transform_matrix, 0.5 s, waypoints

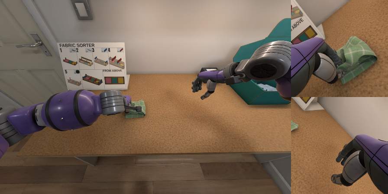R 503 -241 163, 1 1 -100, 94 35 1, 32, tips 15 23 124, 21 70 125, 4 70 125, -13 71 121. L 491 91 37, 0 0 -100, -100 -1 0, 0, tips 16 -43 121, 21 -57 124, 4 -58 124, -12 -55 122. Base. Head 0 46. Camera 186 0 464, 70 0 -72, 0 -100 0
right matrix: -0.346 0.938 0.012 0.503 0.938 0.346 0.005 -0.241 0.001 0.013 -1.000 0.163; gripper: 0.032; thumb: 0.015 0.023 0.124; index: 0.021 0.070 0.125; middle: 0.004 0.070 0.125; ring: -0.013 0.071 0.121
left matrix: 0.014 -1.000 0.003 0.491 -1.000 -0.014 0.003 0.091 -0.003 -0.003 -1.000 0.037; gripper: 0.000; thumb: 0.016 -0.043 0.121; index: 0.021 -0.057 0.124; middle: 0.004 -0.058 0.124; ring: -0.012 -0.055 0.122
base: 0.000 0.000 0.000
head: 0.000 0.801

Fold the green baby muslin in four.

right matrix: -0.346 0.938 0.012 0.502 0.938 0.346 0.005 -0.242 0.001 0.013 -1.000 0.164
left matrix: 0.014 -1.000 0.000 0.477 -1.000 -0.014 0.005 0.105 -0.005 0.000 -1.000 0.035; gripper: 0.001; thumb: 0.016 -0.047 0.120; index: 0.021 -0.052 0.122; middle: 0.004 -0.057 0.124; ring: -0.012 -0.056 0.122
head: 0.000 0.804
